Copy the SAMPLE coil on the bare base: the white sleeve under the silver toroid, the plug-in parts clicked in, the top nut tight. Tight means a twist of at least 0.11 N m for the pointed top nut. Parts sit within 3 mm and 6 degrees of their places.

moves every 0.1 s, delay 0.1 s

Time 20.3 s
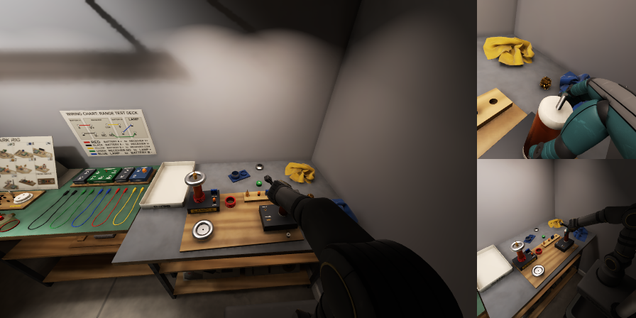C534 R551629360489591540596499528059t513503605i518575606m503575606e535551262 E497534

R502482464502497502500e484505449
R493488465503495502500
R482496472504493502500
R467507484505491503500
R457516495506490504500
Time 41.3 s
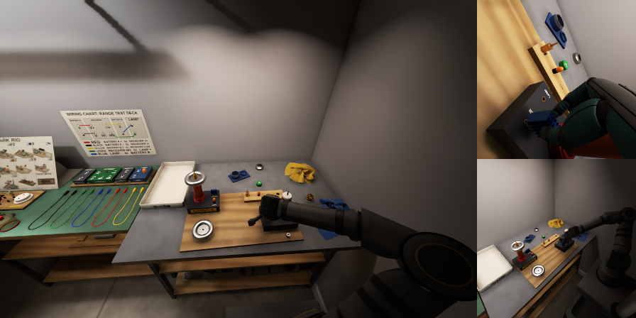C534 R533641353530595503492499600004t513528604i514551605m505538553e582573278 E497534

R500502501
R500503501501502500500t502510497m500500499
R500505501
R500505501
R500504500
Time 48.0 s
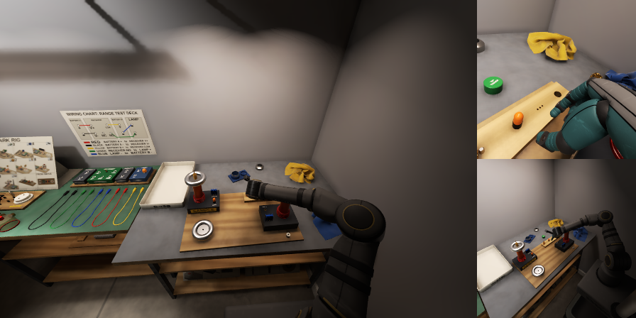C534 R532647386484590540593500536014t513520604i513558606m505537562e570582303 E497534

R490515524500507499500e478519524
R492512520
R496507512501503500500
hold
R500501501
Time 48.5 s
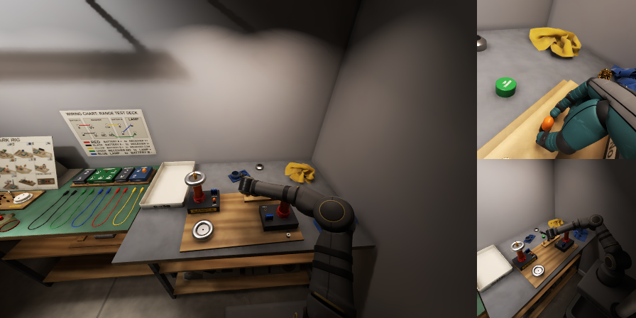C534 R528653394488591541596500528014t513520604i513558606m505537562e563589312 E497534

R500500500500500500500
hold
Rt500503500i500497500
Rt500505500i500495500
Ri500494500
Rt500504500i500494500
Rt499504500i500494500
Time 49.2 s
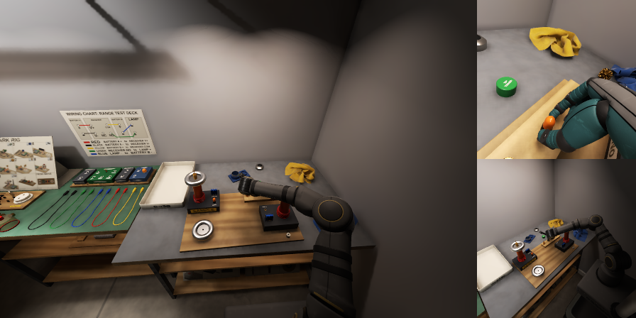C534 R528653394488591541596500528009t513524605i513554606m505537562e562590312 E497534

Rt499504500i500494500
Rt499504500
Rt500502499i500496499
Rt501506498i501492497m500500499
Rt501511496i502488495m500500497
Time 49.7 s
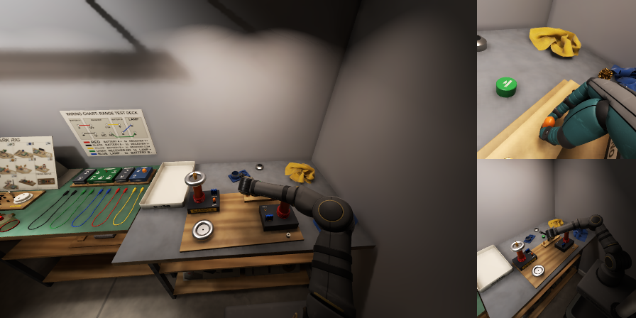C534 R528653394488591541596500528003t512527605i513550606m505537562e562589312 E497534

Rt501513496i502488495
Rt502513496i502488496m500500497
Rm500500497
hold
Rm500500497
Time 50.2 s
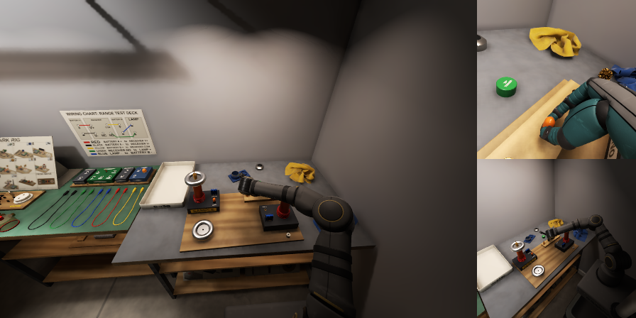C534 R528653394488591541596500528002t512528604i513548606m505537559e562590312 E497534

hold
R501498500
R501489500m500500498
R501480498500501500500
R502474490500504500500
R503474480500507500500i502488495m500500498
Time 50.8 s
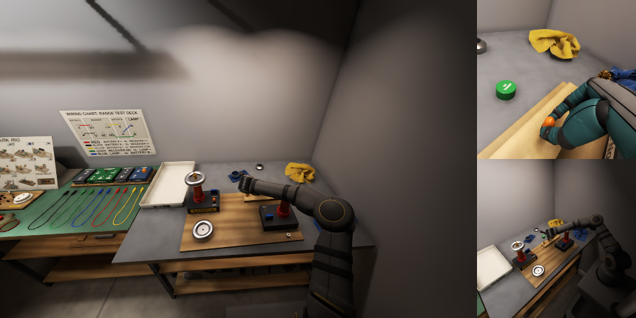C534 R529650394488591541596500528002t513528604i513548606m505537555e562588311 E497534

R505478464500510500500e508481484
R507484451500513500500e511480481
R508491443500515500500e512482480
R507497444500515500500e509484482
R506501456499514500500e505490488
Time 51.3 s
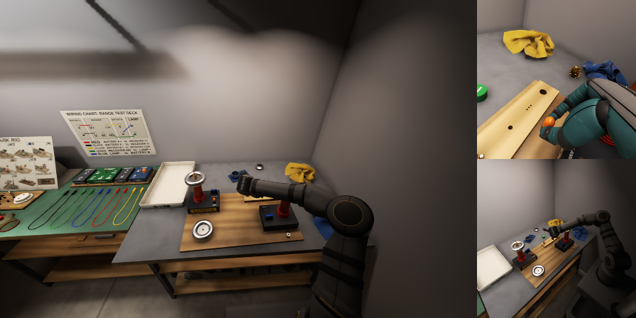C534 R530642381493590542599500516002t513528604i513548605m506537553e566580304 E497534

R504502469499512500500e501494494
R502502483
hold
hold
hold
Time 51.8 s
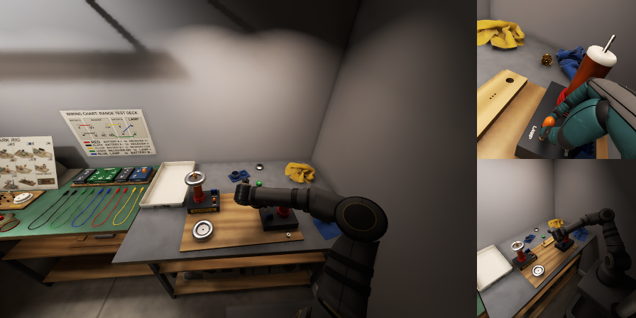C534 R532642366500590543600500499002t513528604i513548605m506537553e567577301 E497534

hold
R501503500t503516494i503485494m500501500
R502506500499501501500
R502509500
R501509501i501484493
R500509501
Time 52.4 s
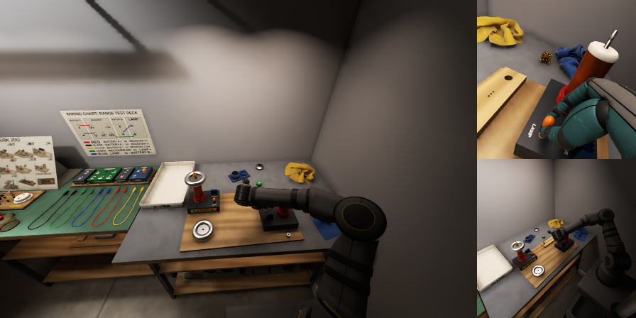C534 R532644366500591542600501498002t513529604i515548606m506538553e567578302 E497534

R500508500
R501507500
R501507500
R501507500
R500508500
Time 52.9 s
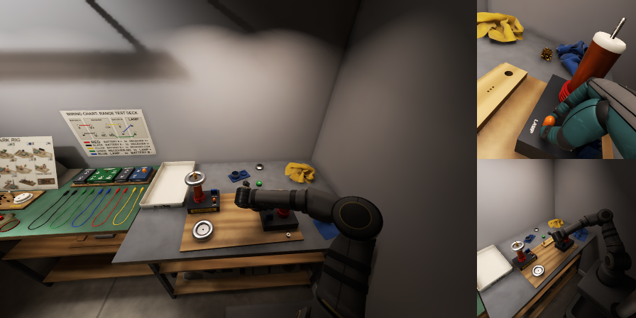C534 R532647366500591542600501498002t514528604i513548605m506538553e567579303 E497534

hold
R500507501
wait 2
R500504501
R500501501
R500499501t500516495
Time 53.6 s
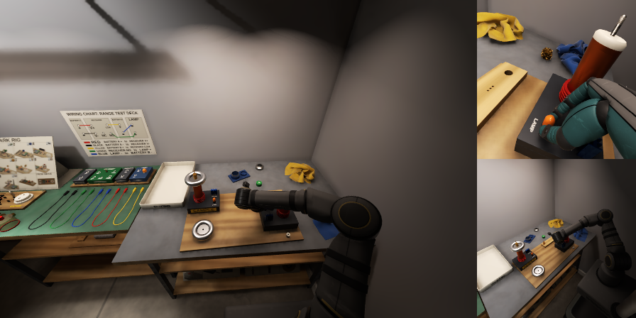C534 R532647366500590543600501498002t515528604i513547605m506538553e566579303 E497534

R500497501
hold
hold
hold
hold
R501499500501500500500t501512496i502488496
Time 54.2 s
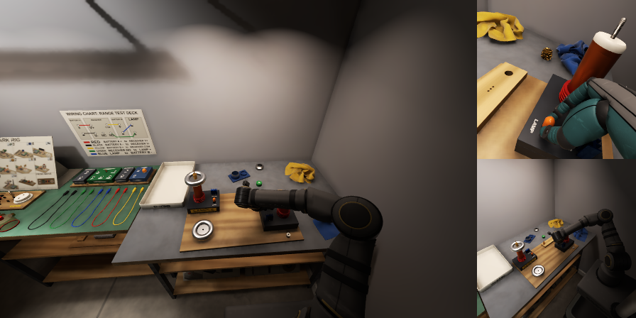C534 R532647366500591542600501498002t513528604i513548605m506538553e566578302 E497534

Rt500504499i500496499e503502500
Rt500499500i500501500
Rt500499500
Rt501498500i500502500
Rt501498500i500502500
Rt500495500i499507500m500500501
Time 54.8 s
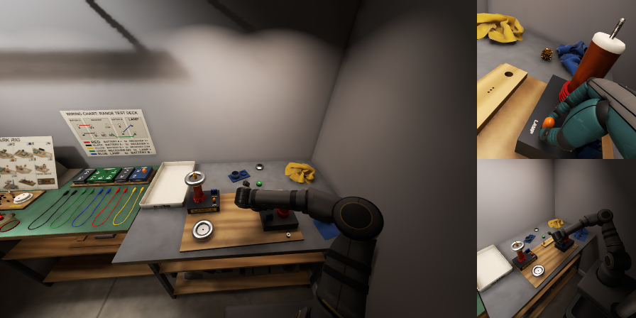C534 R532646366500590543600501498006t513526605i513550606m506538553e567579303 E497534

Rt500494500i500508500m500500502
Rt500496500m500499503
Rt500498500i500504500m500499506
Rt500502500i500499500m500499507
R500495498t500498500i500503500
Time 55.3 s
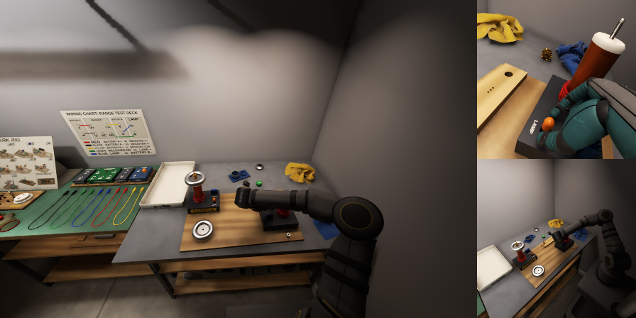C534 R532646366500590543600501498015t513520605i513558606m506537556e567579303 E497534

R500487495m500500502
R497479487498499500500m500500501
R492475479497499500500
R491478468495498500500e496478479
R493483459494498499500e496474473
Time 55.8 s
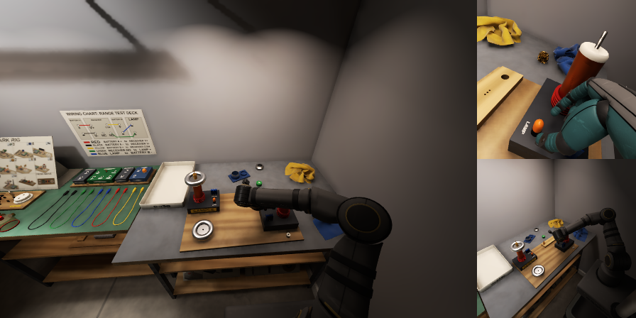C534 R531641362500591541600501499017t513518605i513561606m506537562e567575299 E497534

R502492452493498499500e498472465
R513502449493498499500
R525512451493499500500
R534520456494499500500
R535522465495499500500
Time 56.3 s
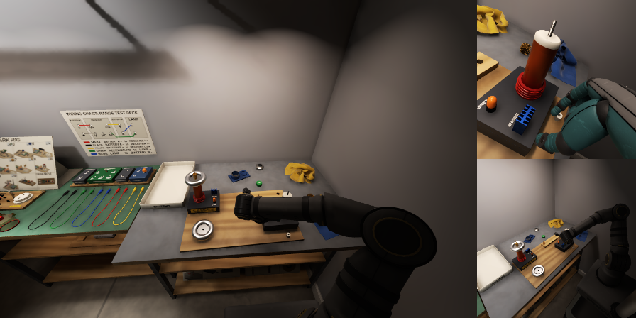C534 R533638343499594534600500502018t513518605i513561606m506537562e569566286 E497534

R531521475
R521515485
R511508493
hold
hold
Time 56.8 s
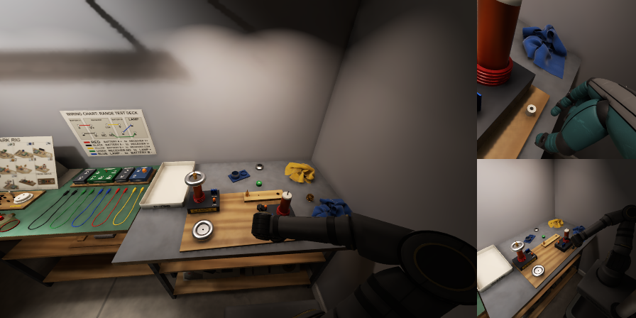C534 R544646332499595530600500503018t513518605i513561606m506537562e577568276 E497534

hold
R508508505e502503503
R515516511e503504505
R522524517499500500500e503506509
R523528520e501507512
R519527519e500508515
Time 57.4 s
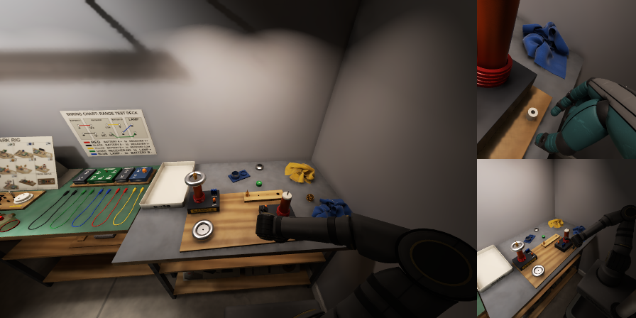C534 R548650334499596529600500503018t513518605i513561606m506537562e578569277 E497534

R512522516500500499500e499508516
R505514510
hold
hold
hold
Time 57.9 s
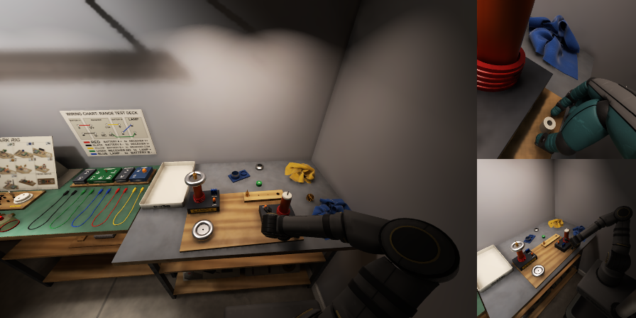C534 R553659340500596529600499503018t513518605i513561606m506537562e578572283 E497534

hold
Rt500507500i500494500
Rt500512500i500488500
Rt500505499i500496499
Rt501509498i501492498m500500499
Rt500503500i500496500m500500501
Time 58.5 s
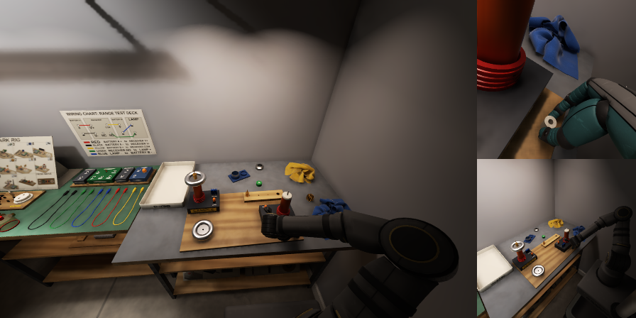C534 R553659340500596529600499503006t513526604i513553605m506537562e578572283 E497534

Rt500501500i500497500
Rt500504499i501494498m500500499
Rt501509497i502490496m500500497
hold
Rt501511497m500500497
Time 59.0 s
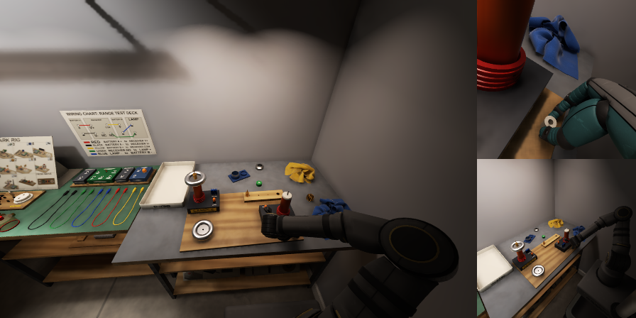C534 R553659340500596529600499503003t513527604i514550605m506537560e578572283 E497534

Ri501491497m500500497
hold
Rm500500497
hold
R500493501
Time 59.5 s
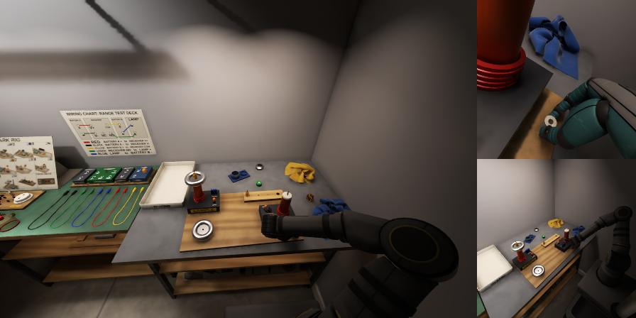C534 R553659340500596529600499503003t513528604i514551605m506537556e578572283 E497534

R500482501m500500498
R501466502500499500500
R501450503500498500500e504490470
R500439506500497500500m500501498e506493469
R500434510500496500500e507497474
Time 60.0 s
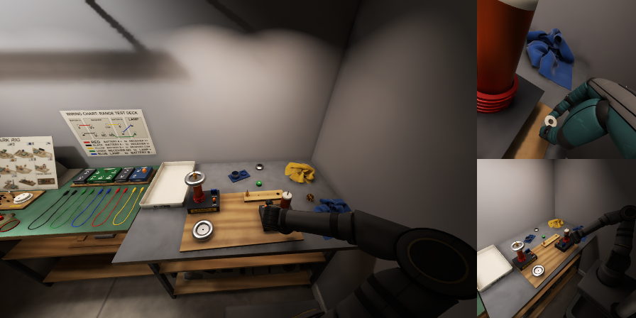C534 R553649341500596529600499503003t513528604i514551605m506537554e578569277 E497534

R499433515500495500500
R499433520500495500500
R498436525500495500500
R497440531500494500500
R496451534500494500500
